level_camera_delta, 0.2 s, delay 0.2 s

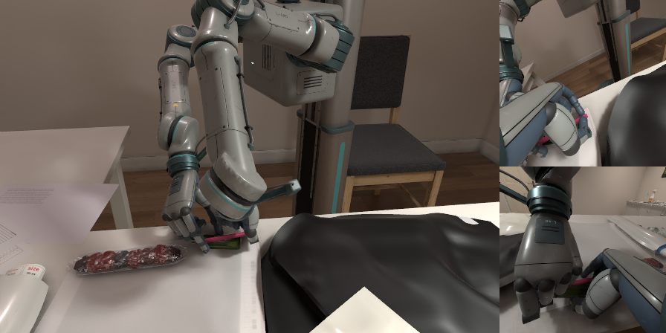R -75 446 525, 52 82 -24, -37 -4 -93, 21, tips 15 20 122, 15 75 123, 6 36 87, -9 32 78, -18 33 70. L 0 452 538, 20 98 5, 27 -1 -96, 0, tips 18 -38 104, 20 -54 103, 7 -33 74, -8 -29 66, -17 -31 59. Camera 462, 0 49 87, 100 0 0

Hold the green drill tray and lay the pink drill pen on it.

R499496501502499498501t500499500i500500500m500500500r500500500l500500501 L502500498500507500500t500496498i501504498m500500499r500500499l500500500
